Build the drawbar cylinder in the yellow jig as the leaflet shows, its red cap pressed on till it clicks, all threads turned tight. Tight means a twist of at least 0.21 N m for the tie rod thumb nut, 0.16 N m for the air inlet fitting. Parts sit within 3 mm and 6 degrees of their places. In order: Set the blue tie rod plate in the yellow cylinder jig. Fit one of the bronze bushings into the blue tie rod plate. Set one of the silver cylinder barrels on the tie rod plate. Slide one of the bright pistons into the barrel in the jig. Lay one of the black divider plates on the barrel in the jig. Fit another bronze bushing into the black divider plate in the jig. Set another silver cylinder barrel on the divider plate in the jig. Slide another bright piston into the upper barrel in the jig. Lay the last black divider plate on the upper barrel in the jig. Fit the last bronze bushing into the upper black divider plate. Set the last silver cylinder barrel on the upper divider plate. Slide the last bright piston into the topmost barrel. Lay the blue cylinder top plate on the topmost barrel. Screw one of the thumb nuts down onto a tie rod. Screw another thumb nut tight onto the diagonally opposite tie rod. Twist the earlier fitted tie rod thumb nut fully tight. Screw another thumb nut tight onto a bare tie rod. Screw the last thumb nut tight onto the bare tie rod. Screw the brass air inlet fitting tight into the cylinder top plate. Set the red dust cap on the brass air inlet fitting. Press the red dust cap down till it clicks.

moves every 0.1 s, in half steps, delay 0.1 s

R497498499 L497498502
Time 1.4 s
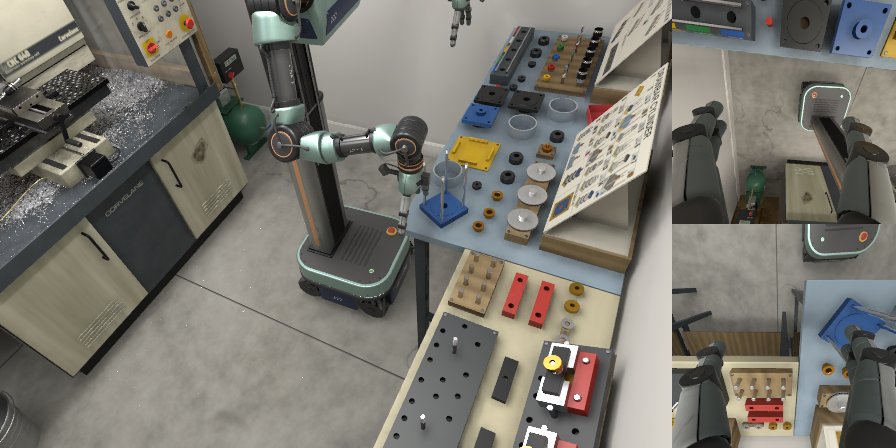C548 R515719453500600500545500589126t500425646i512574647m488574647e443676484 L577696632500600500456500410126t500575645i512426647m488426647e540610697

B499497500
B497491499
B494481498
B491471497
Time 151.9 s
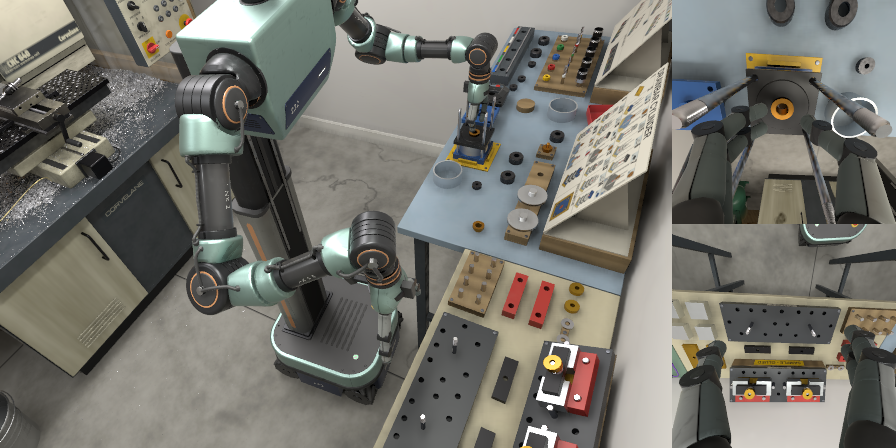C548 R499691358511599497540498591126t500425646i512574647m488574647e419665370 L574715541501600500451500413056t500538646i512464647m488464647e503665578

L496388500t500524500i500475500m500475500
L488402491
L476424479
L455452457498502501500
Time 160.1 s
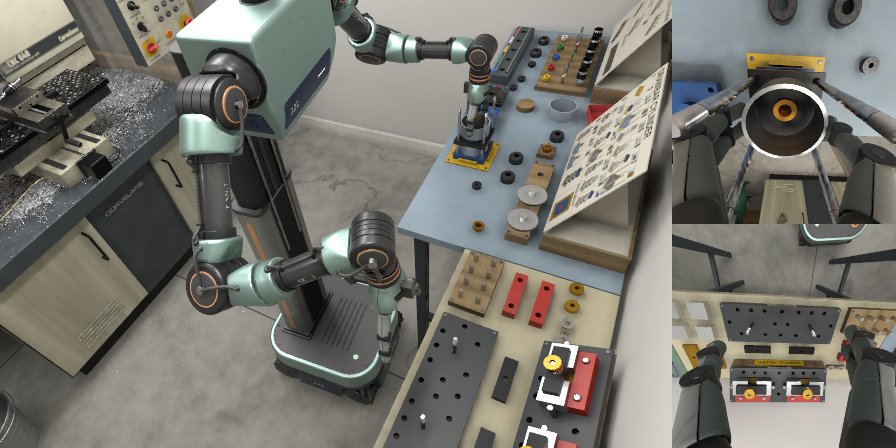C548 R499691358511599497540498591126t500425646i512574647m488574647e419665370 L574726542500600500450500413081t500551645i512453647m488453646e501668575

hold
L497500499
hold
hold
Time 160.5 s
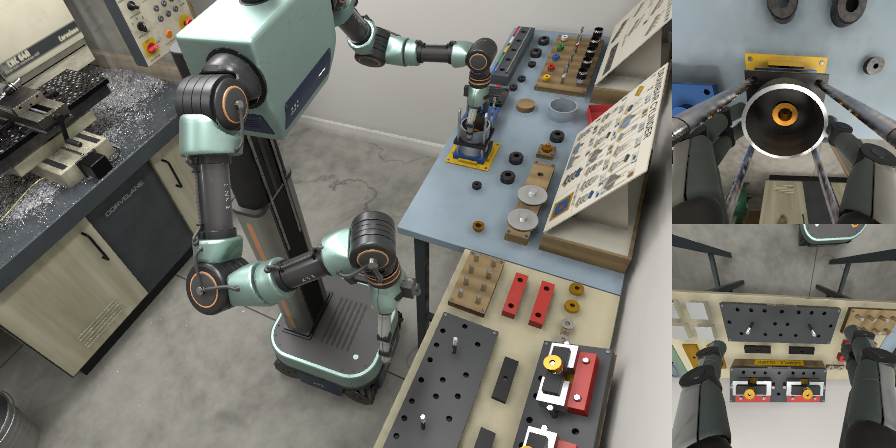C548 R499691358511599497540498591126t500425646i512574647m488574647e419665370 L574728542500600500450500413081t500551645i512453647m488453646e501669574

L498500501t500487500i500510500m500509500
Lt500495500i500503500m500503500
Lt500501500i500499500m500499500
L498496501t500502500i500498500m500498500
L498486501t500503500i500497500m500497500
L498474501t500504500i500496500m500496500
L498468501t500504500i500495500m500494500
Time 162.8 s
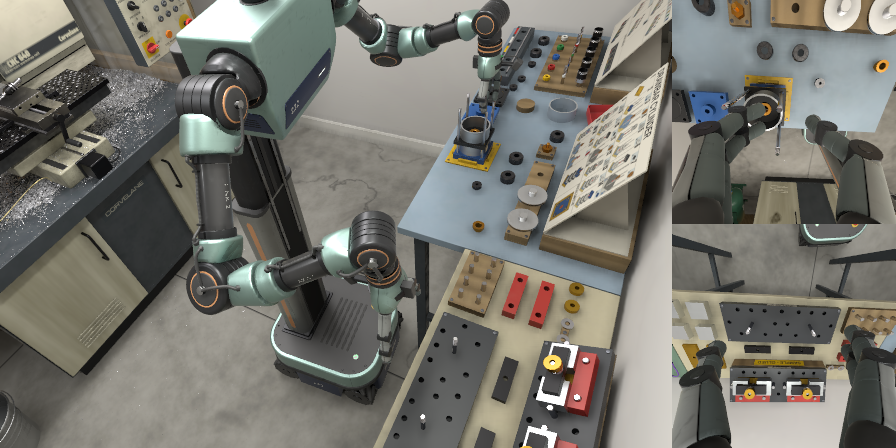C548 R499691358511599497540498591126t500425646i512574647m488574647e419665370 L578698521507600496451500413039t500530645i512473647m488473647e511671562

L515534400t500498500i500502500m500502500
L516534399502498499500t500496499i500503499m500503499
L518534398503498505500t500489498i500506499m500506499
L518534398507498512500t500499500i500501500m500501500
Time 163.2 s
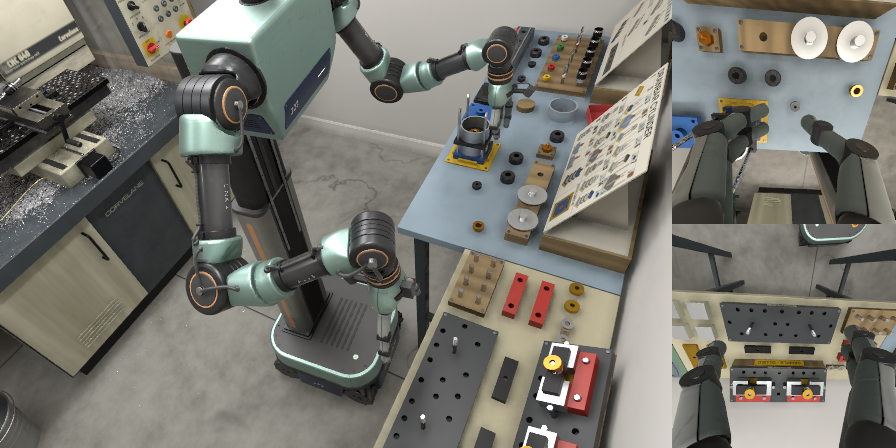C548 R498692358511599497540498591126t500425646i512574647m488574647e419665370 L583707497506600496452500412027t500522644i512478646m488478646e511677533

L517532401509500515500t500502501i500498501m500498501
L516532402
L516532399501500502500
L516532402500498500500
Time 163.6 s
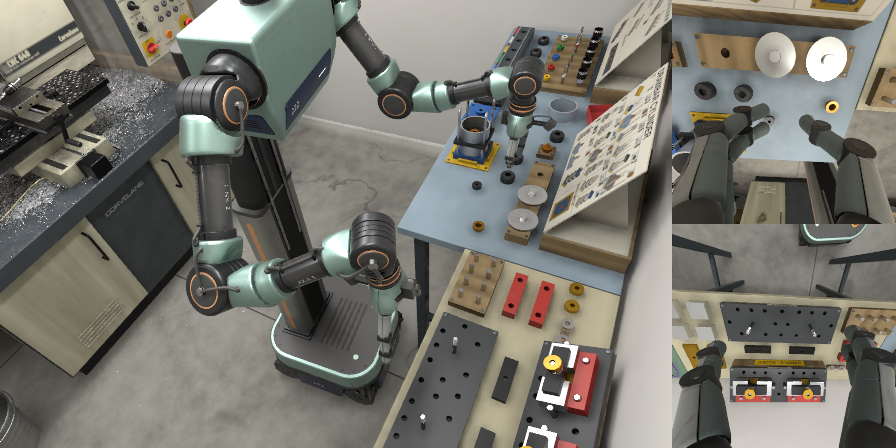C548 R499692358511599497540498591126t500425646i512574647m488574647e419665369 L586713478500600500452500412033t500526645i512476647m488476647e515672510

L516534406m500499500
L513546417499498498500
L510556436
L506554464
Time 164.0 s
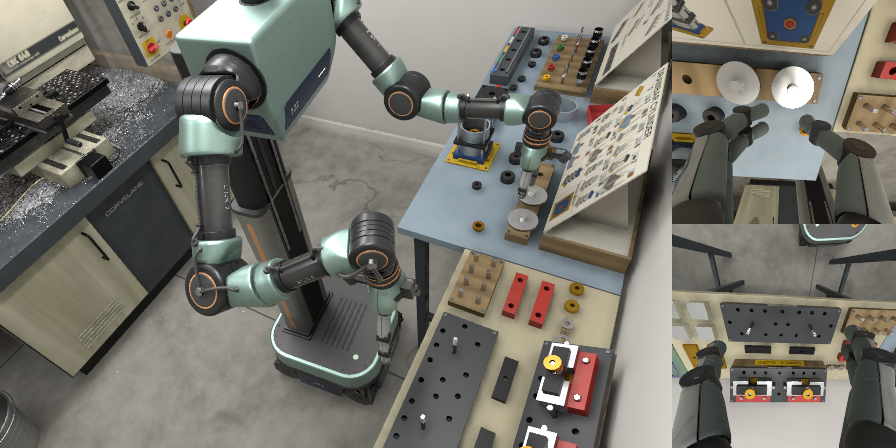C548 R498692358511599498540498591126t500425646i512574647m488574647e419665369 L589724458499600501453500412033t500526645i512476647m488475647e520663499

L502542487
L498524501
hold
hold
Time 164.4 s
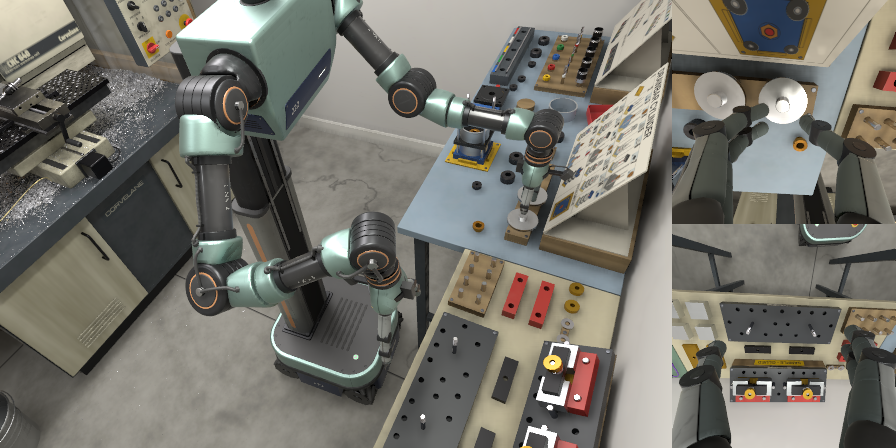C548 R498691358511599497540498591126t500425646i512574647m488574647e419665369 L590729457500600500453500412033t500526645i512476647m488475647e521661498

hold
hold
hold
hold
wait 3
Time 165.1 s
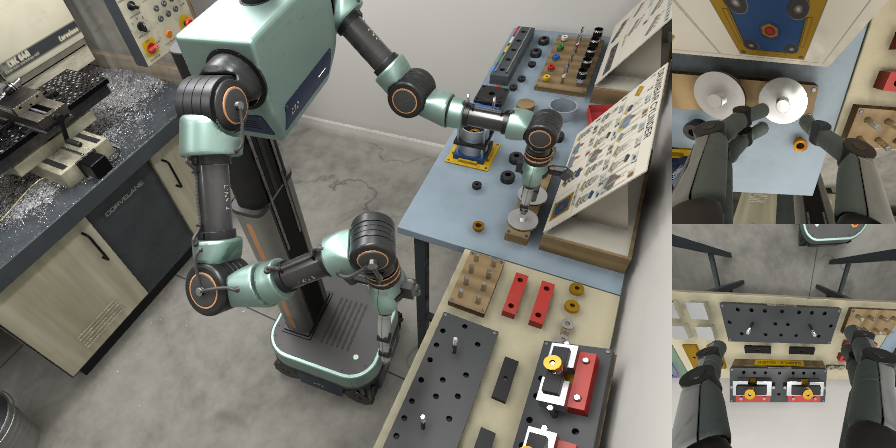C548 R498692358511599498540498591126t500425646i512574647m488574647e419665369 L590729457500600500453500412033t500526645i512476647m488475647e521662498

hold
L500498504
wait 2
L497498502
L497500502
L497514502
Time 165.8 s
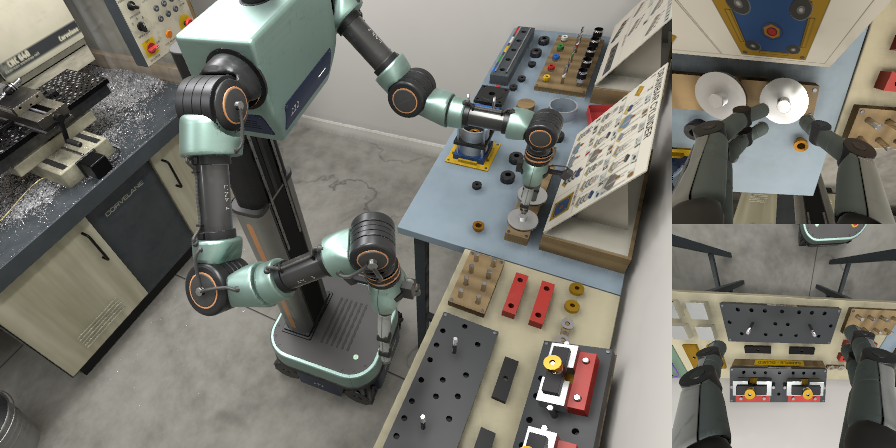C548 R499692358511599498540498591126t500425646i512574647m488574647e419665369 L590729458500600500453500412033t500526645i512476647m488475647e521662498

L499528503
L500542504
L499548503
L498540504
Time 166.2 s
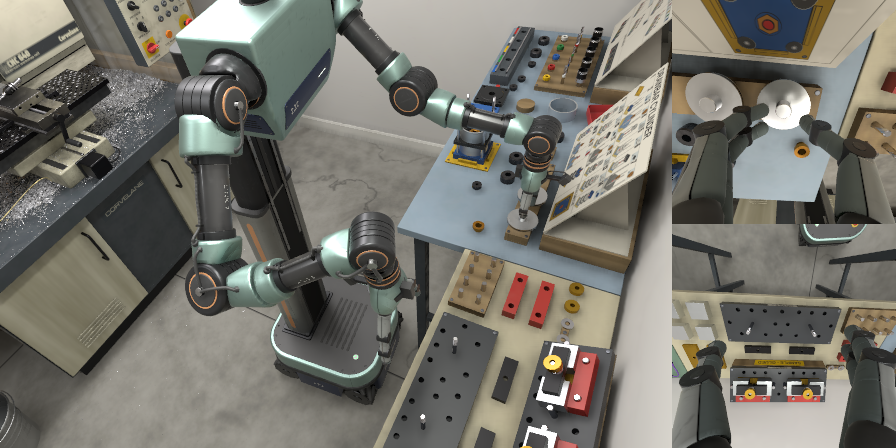C548 R498692358511599497540498591126t500425646i512574647m488574647e419665369 L590736458500600500453500412033t500526645i512476647m488475647e524659498

L498526504
L498512504
hold
hold
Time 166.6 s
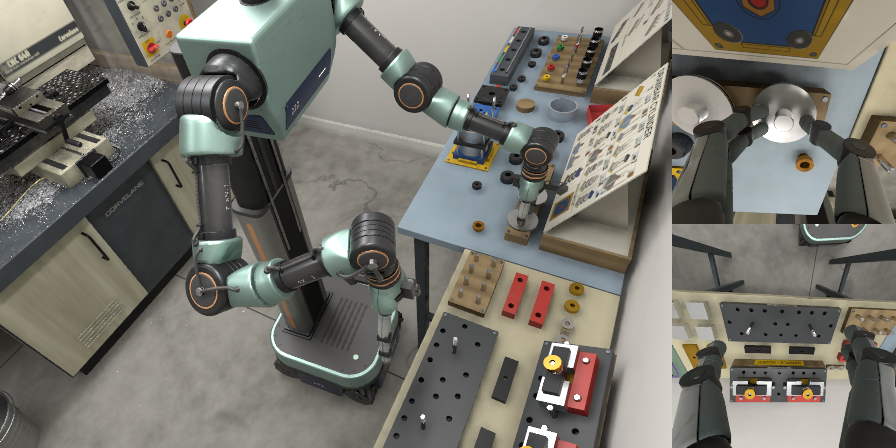C548 R498692358511599498540498591126t500425646i512574647m488574647e419665369 L590741458500600500453500412033t500526645i512476647m488475647e525658497

Lt500496500i500504500m500504500
Li500505500m500505500
Lt500496500i500505500m500505500
Lt500496500i500505500m500505500
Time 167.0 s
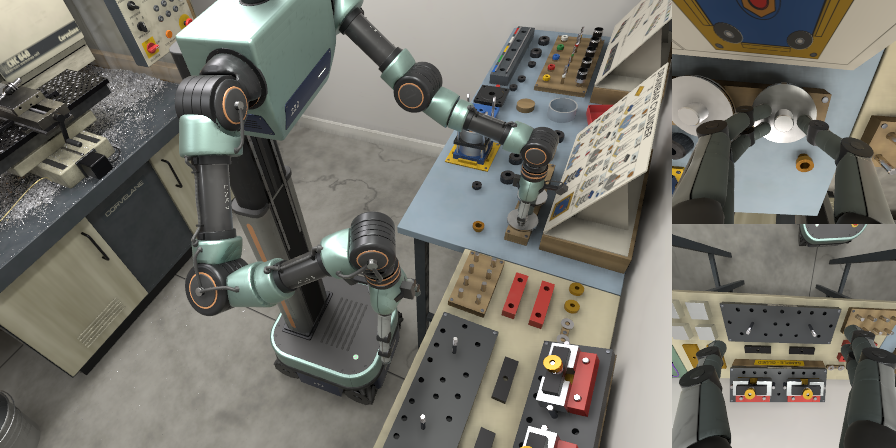C548 R498692358511599497540498591126t500425646i512574647m488574647e419665369 L590741458500600500453500412025t500522645i512480647m488479647e525658497

Lt500496500i500505500m500505500
Lt500496500i500505500m500505500
Lt500496500i500505500m500505500
Lt500501500i500505500m500505500
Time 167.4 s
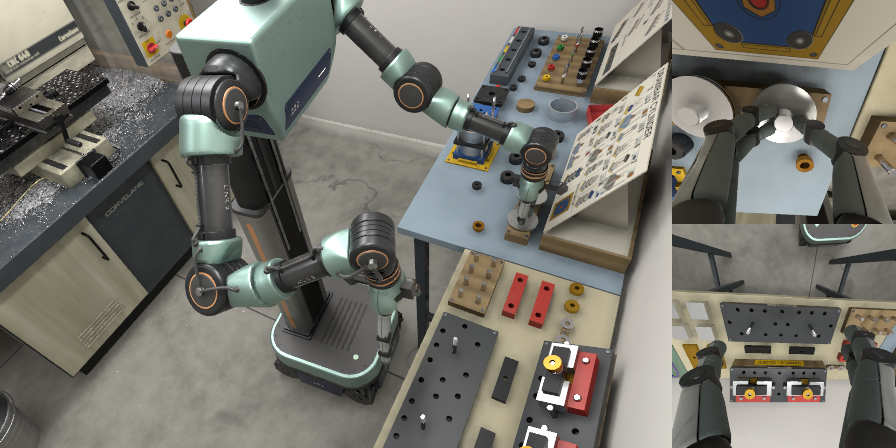C548 R498692358511599498540498591126t500425646i512574647m488574647e419665369 L590741458500600500453500412016t500518646i512486647m488485647e525658497

Li500506500m500502500
Lt500495499i500503499m500503499
Lt500487496i500505497m500506497
Lt500482493i500508495m500510495
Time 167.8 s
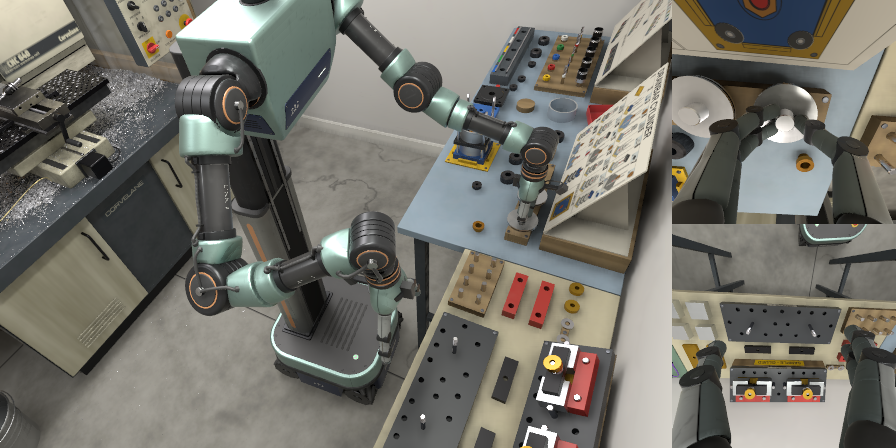C548 R498692358511599498540498591126t500425646i512574647m488574647e419665369 L590742458500600500453500412013t500517645i512487646m488486646e525658497

L498494504t500488495i500507496m500509496
L499480503t500488496i500509497m500510497
L499460505
L497432514t500488495i500510497m500511496
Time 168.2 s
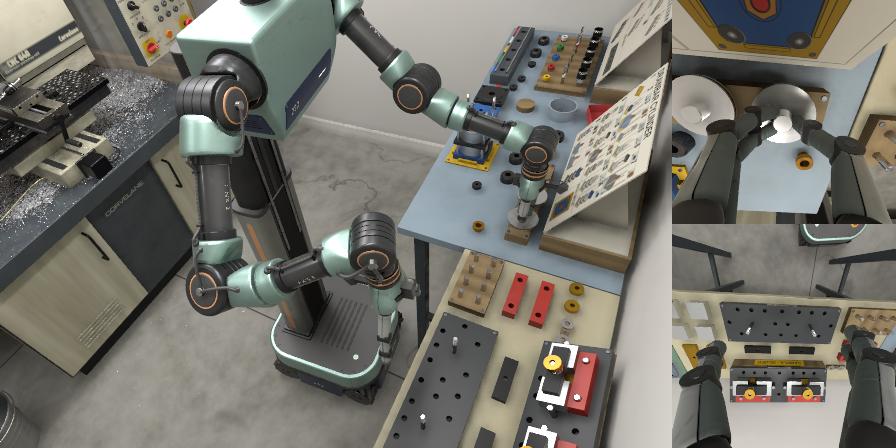C548 R499692358511599498540498591126t500425646i512574647m488574647e419665369 L590736458500600500453500412012t500516645i512487647m488486647e523660498

L493412527t500486494m500512495
L489408548t500485493i500512495m500513494
L486416567t500484493m500514494
L484428582500502500500
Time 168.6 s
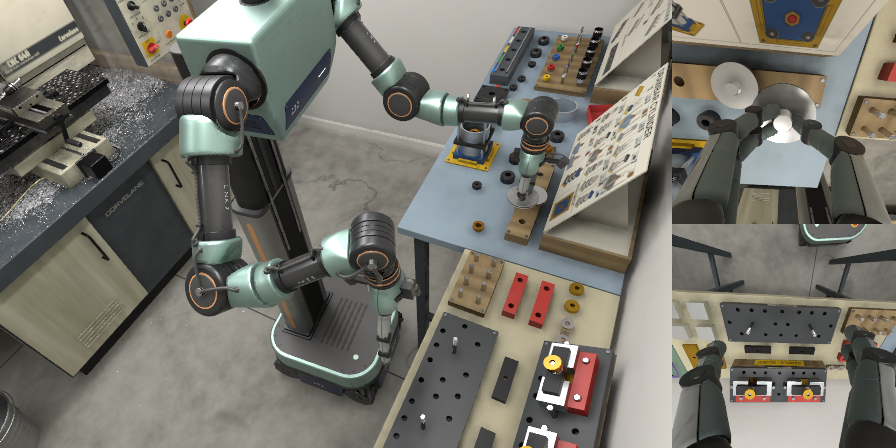C548 R498692358511599498540498591126t500425646i512574647m488574647e419665369 L588720467500600500453500412012t500516645i512488646m488487646e517668503

L484438589
L482444595498500497500i500512495
L482444597494500490500
L481446596491500485500
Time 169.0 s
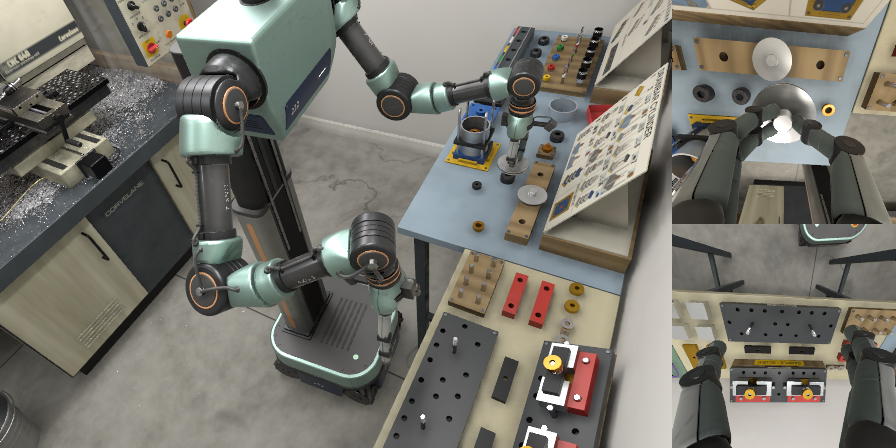C548 R499692358511599498540498591126t500425646i512574647m488574647e419665369 L584707488506600497452500412011t500516645i512488646m488487646e512675518

L481446596489502478500
L480444598490502480500
L481444596493500488500
L481446596498500497500
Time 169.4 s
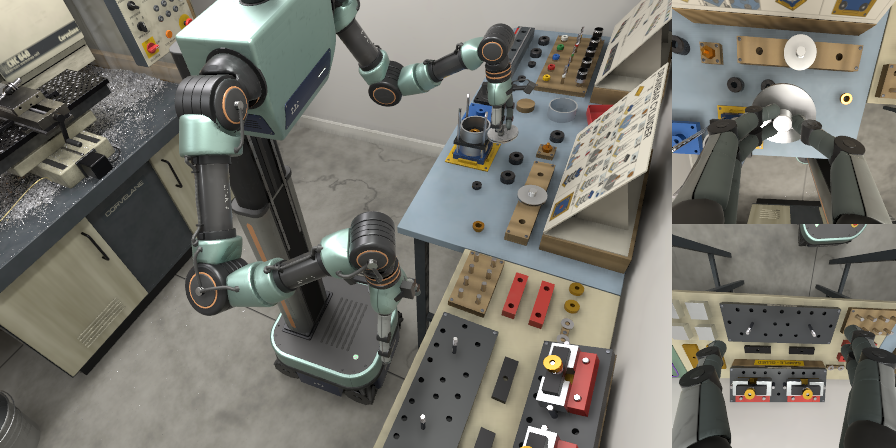C548 R498691358511599498540498591126t500425646i512574647m488574647e419665369 L580695508518598491452500412011t500516645i512488646m488487646e509677546

L482454595503502505500
L483464599507502515500
L484478601510500520500
L482498597511500522500
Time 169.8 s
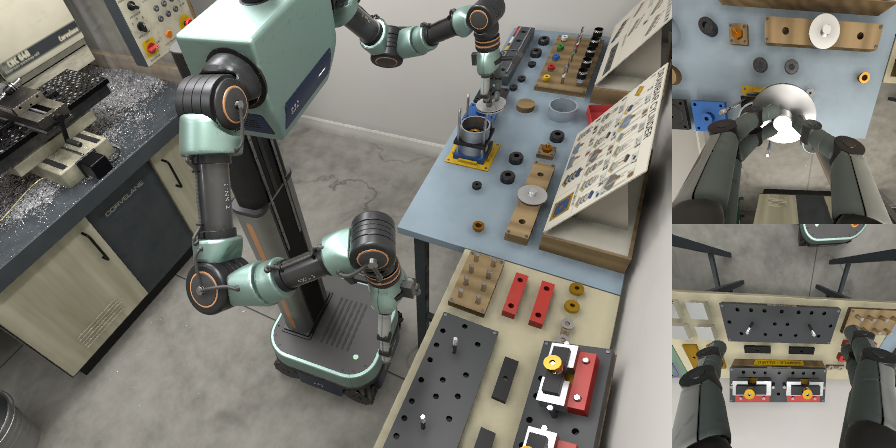C548 R499691358511599497540498591126t500425646i512574647m488574647e419665369 L576690529507600496451500413011t500516645i512488646m488487646e513663574

L483516587509500518500
L487546564507500512500
L490574538
L493590516
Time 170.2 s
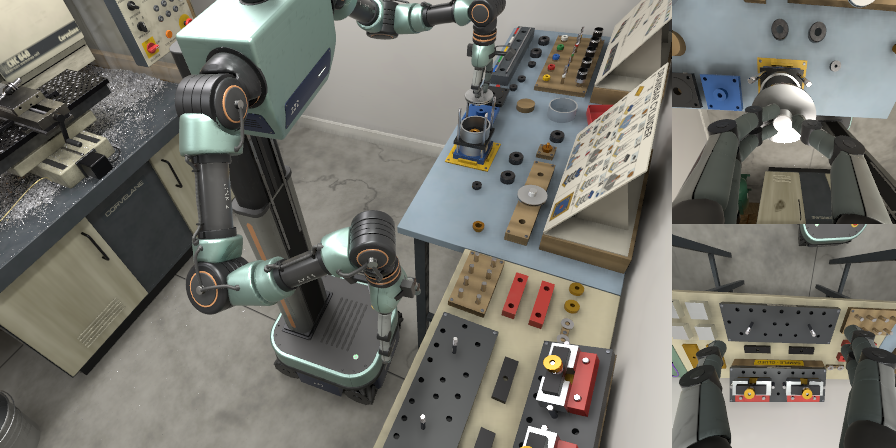C548 R499691358511599497540498591126t500425646i512574647m488574647e419665369 L574702542499600500451500413011t500516645i512488646m488487646e509656585

L496590505
L497572499
L497548499
L497520499
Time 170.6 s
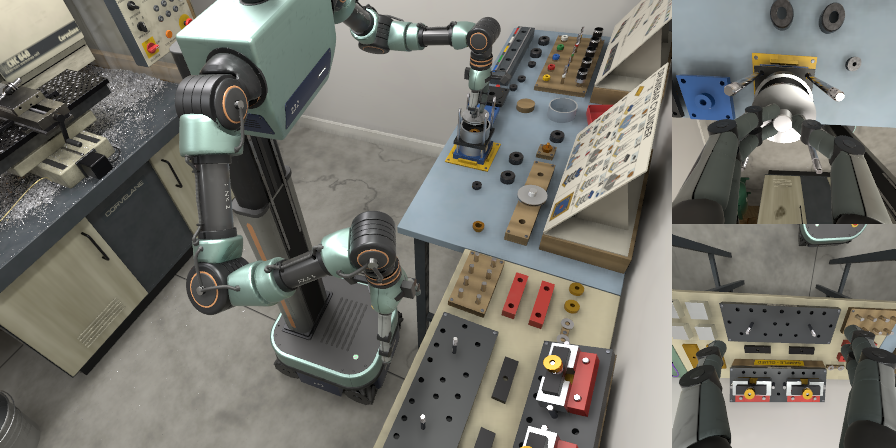C548 R499692358511599497540498591126t500425646i512574647m488574647e419665370 L573716541499600500451500413011t500516645i512488646m488487646e504663580

L497504499
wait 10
L497496499
hold
hold
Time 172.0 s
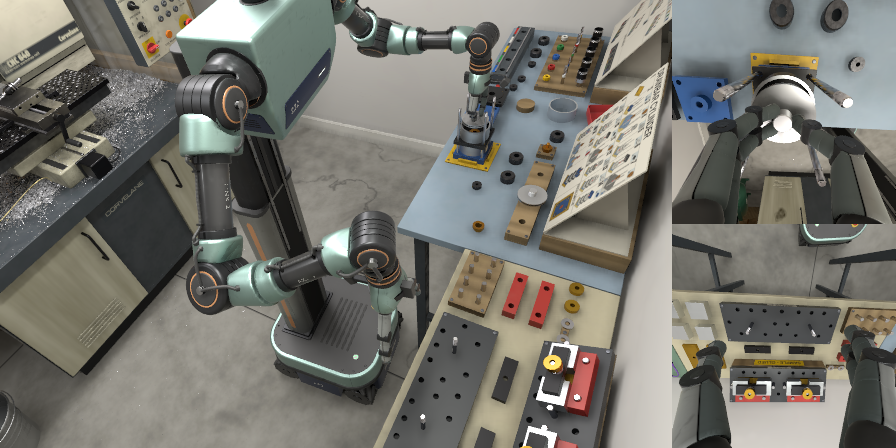C548 R499691358511599497540498591126t500425646i512574647m488574647e419665370 L573716541500600500451500413011t500516645i512488646m488487646e504664579

hold
L499508498502500499500
L499518498503500498500
L497522499
L498520501
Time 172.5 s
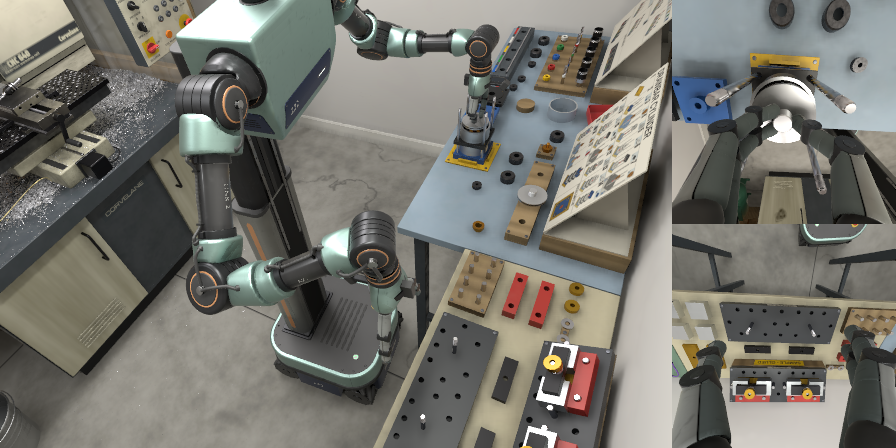C548 R499691358511599497540498591126t500425646i512574647m488574647e419665370 L574720541501600502451502413011t500516645i512488646m488487646e503667576

L498526501
L498532501
L497528499
L497518499
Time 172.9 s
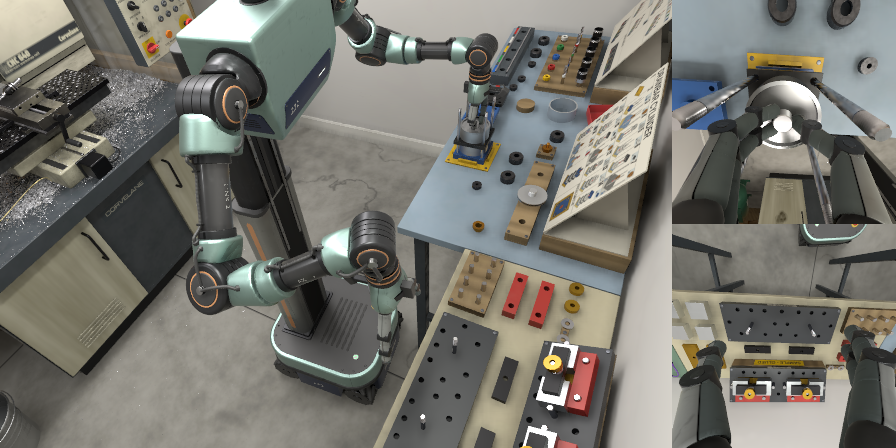C548 R499691358511599497540498591126t500425646i512574647m488574647e419665370 L574726541500600502451502413011t500516645i512488646m488487646e501669574

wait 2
L498500501
hold
Lt500488495i500509496m500510496
L498502501t500496499i500503499m500504499
Lt500501500i500499500m500499500
Lt500502500i500498500m500498500
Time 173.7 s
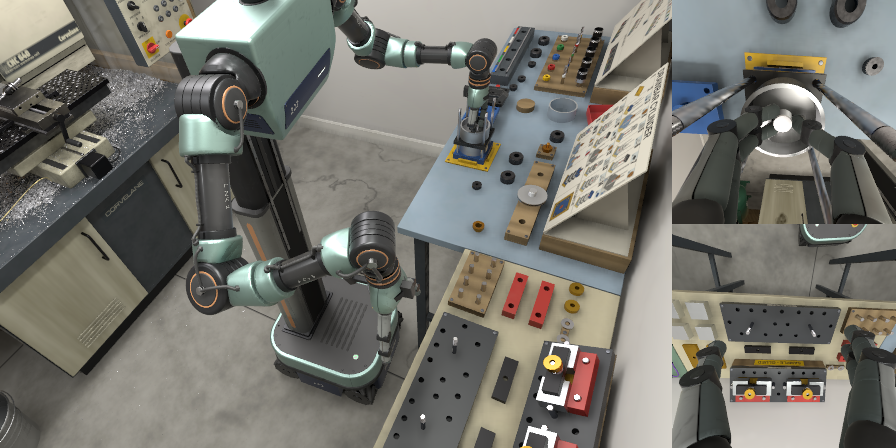C548 R498691358511599497540498591126t500425646i512574647m488574647e419665370 L574727541501600502451502413013t500517645i512486647m488485647e501669573

L498498501t500503500i500497500m500497500
L498486501t500505500i500496500m500496500
L498466501
L497440502t500501500i500496500m500497500
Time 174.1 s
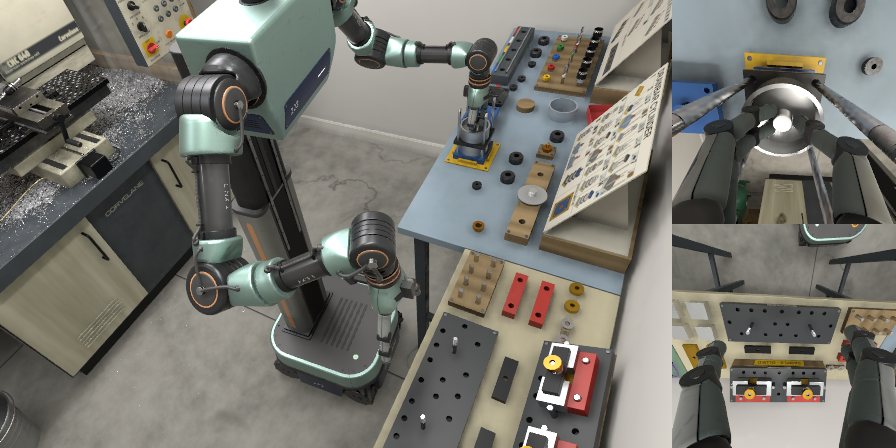C548 R499692358511599497540498591126t500425646i512574647m488574647e419665370 L574725541501600501451502413021t500520645i512483647m488482647e502668575

L497418502498500501500
L498408501
L498412501498500501500t500501500
L498430501
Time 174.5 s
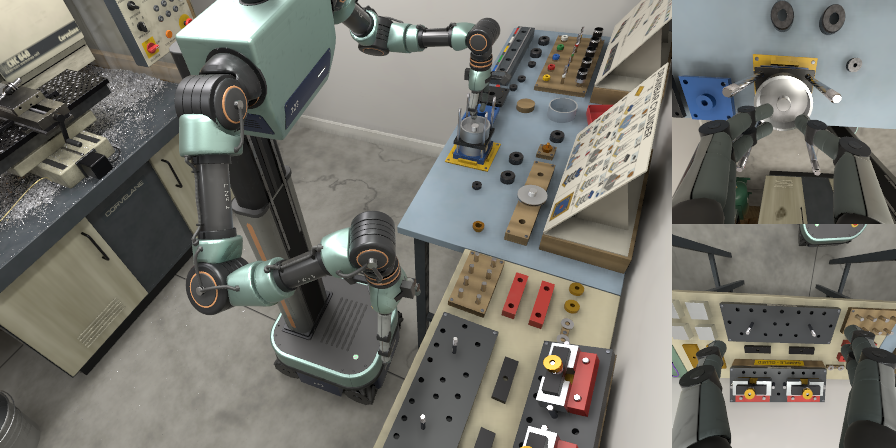C548 R498691358511599497540498591126t500425646i512574647m488574647e419665370 L574706541500600501451501413024t500521645i512480647m488480647e507660582

L498452501498500501500
L498476501
hold
hold
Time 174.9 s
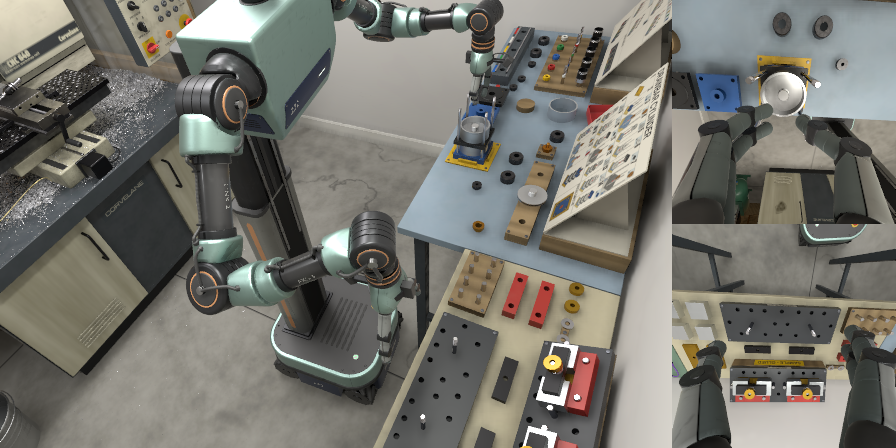C548 R499691358511599497540498591126t500425646i512574647m488574647e419665370 L574700541500600500451500413025t500522645i512480647m488480647e509656585

hold
B498503498
B493514493
B487529486
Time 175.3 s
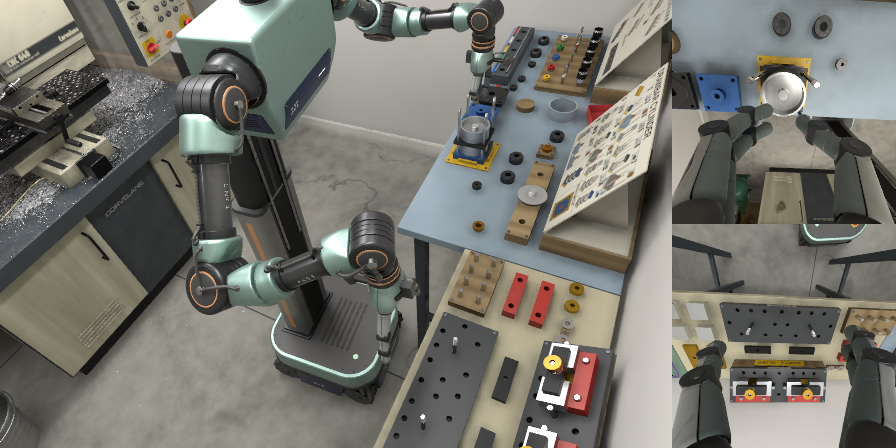C548 R497692359511599498541497591126t500425646i512574647m488574647e418665372 L574700541500600500450500413025t500522645i512480647m488480647e509656586

B482542481
B478550477
B478551477
B480546479
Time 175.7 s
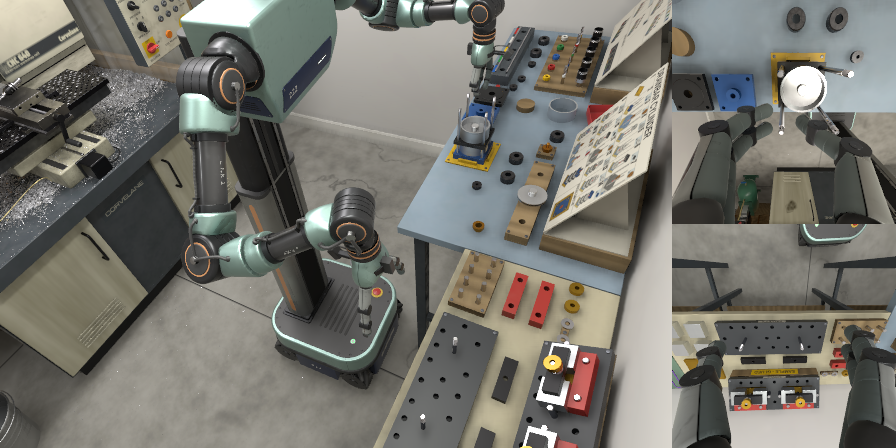C548 R489691381511599496547498588126t500425646i512574647m488574647e411665395 L578700558500600500444500417025t500522645i512480647m488480647e516656603

B484535483
B490522489
hold
hold
